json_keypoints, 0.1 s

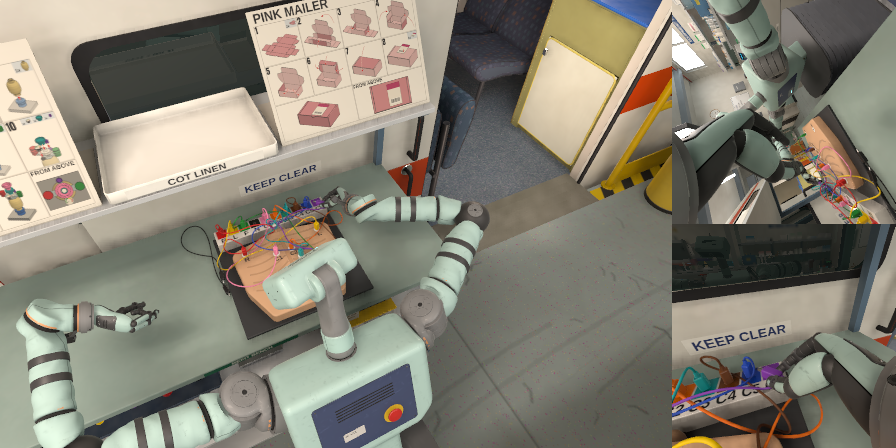R 649 -189 83, 45 62 -64, 80 -59 0, 1, tips 17 30 104, 13 50 105, 5 37 53. L 432 359 198, 50 -70 -51, 82 58 0, 16, tips 13 -19 104, 13 -60 106, 5 -36 62. Base. Camera -221 177 1096, 58 -27 -76, -44 -90 -2
{"right": {"points": [594.0, -263.0, 160.6, 639.9, -182.8, 83.4, 657.1, -195.5, 83.3], "thumb": [16.9, 29.8, 104.2], "index": [13.5, 50.2, 105.4], "middle": [5.4, 37.4, 53.1]}, "left": {"points": [372.9, 442.7, 259.9, 447.1, 369.0, 198.4, 417.5, 348.0, 198.5], "thumb": [12.5, -19.2, 104.4], "index": [13.0, -59.7, 105.7], "middle": [5.2, -36.4, 62.0]}, "base": [0.0, 0.0, 0.000]}

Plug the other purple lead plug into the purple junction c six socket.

{"right": {"points": [593.1, -262.7, 168.1, 639.6, -182.9, 90.8, 655.7, -194.8, 90.8], "thumb": [16.7, 41.4, 100.4], "index": [15.2, 39.2, 101.9], "middle": [5.4, 38.0, 52.5]}, "left": {"points": [373.0, 442.7, 259.9, 447.2, 369.0, 198.3, 417.7, 348.1, 198.4], "thumb": [12.5, -19.1, 104.4], "index": [13.0, -59.7, 105.9], "middle": [5.1, -36.4, 62.2]}, "base": [0.0, -0.2, 0.000]}
